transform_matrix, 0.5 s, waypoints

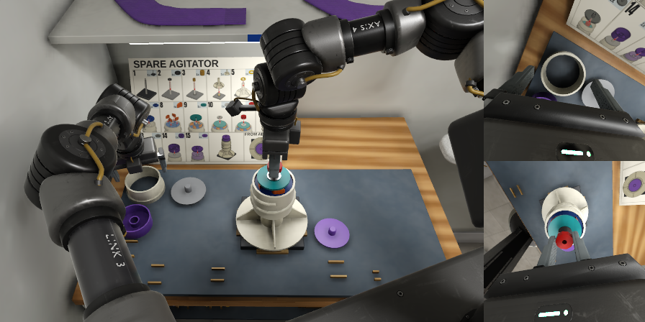R 516 -12 230, -1 0 -100, 90 -43 -1, 30. L 738 263 86, 26 -2 -97, -9 -100 0, 110. Base. Camera 27 221 814, 65 -22 -73, -34 -94 -2
right matrix: 0.432 0.902 -0.005 0.516 0.902 -0.432 0.004 -0.012 0.001 -0.006 -1.000 0.230; gripper: 0.030
left matrix: 0.962 -0.095 0.257 0.738 -0.091 -0.996 -0.024 0.263 0.258 0.000 -0.966 0.086; gripper: 0.110
base: 0.000 0.000 0.000

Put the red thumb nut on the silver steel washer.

right matrix: 0.432 0.902 -0.005 0.517 0.902 -0.432 0.004 -0.012 0.001 -0.006 -1.000 0.219; gripper: 0.019
left matrix: 0.963 -0.092 0.254 0.738 -0.089 -0.996 -0.025 0.263 0.255 0.002 -0.967 0.086
base: 0.001 0.000 0.000
